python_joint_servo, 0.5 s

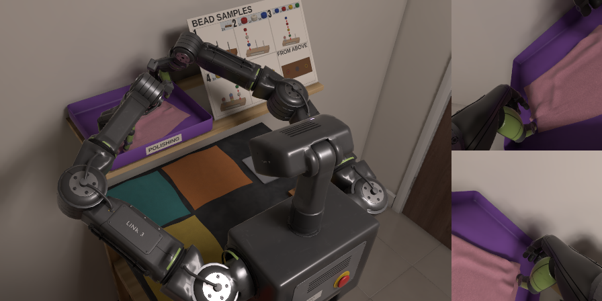R joints 115 2 -89 41 82 -74 34, 669 -11 404, 10 1 -100, 99 13 10, 35, tips 15 22 125, 21 72 126, 4 72 125, -12 72 122, -27 74 109. L joints 121 30 -95 86 -103 101 -112, 546 185 371, -7 17 -98, -93 -38 0, 17, tips 15 -25 125, 15 -69 125, 7 -44 74, -10 -40 66, -21 -39 60. Torso joints 397. Base. Camera -353 470 1119, 62 -44 -65, -57 -82 2
right.servo_j([1.999, 0.039, -1.550, 0.724, 1.423, -1.288, 0.592])
right.gripper.move(0.035)
right.move_thumb(0.015, 0.022, 0.125)
right.move_index(0.021, 0.072, 0.126)
right.move_middle(0.004, 0.072, 0.125)
right.move_ring(-0.012, 0.072, 0.122)
right.move_little(-0.027, 0.074, 0.109)
left.servo_j([2.108, 0.515, -1.664, 1.501, -1.797, 1.767, -1.947])
left.gripper.move(0.017)
left.move_thumb(0.015, -0.025, 0.125)
left.move_index(0.015, -0.069, 0.125)
left.move_middle(0.007, -0.044, 0.074)
left.move_ring(-0.010, -0.040, 0.066)
left.move_little(-0.021, -0.039, 0.060)
torso.move(0.397)
base.move(0.000, 0.000, 0.000)

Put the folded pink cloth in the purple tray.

right.gripper.move(0.036)
right.move_thumb(0.015, 0.021, 0.125)
right.move_middle(0.004, 0.073, 0.125)
right.move_little(-0.028, 0.074, 0.109)
left.servo_j([2.110, 0.593, -1.582, 1.501, -1.747, 1.637, -2.190])
left.move_thumb(0.016, -0.024, 0.125)
left.move_middle(0.007, -0.044, 0.075)
left.move_little(-0.021, -0.039, 0.059)
